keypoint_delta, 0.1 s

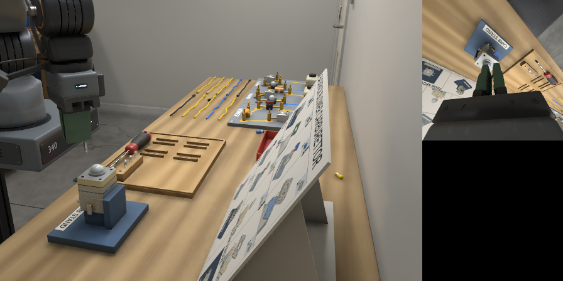R -214 227 617, 0 100 0, -58 0 82, 8. Base. Camera 1221, 0 36 93, 100 -1 0

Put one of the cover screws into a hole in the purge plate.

R498505477497500503503500496 B500500500
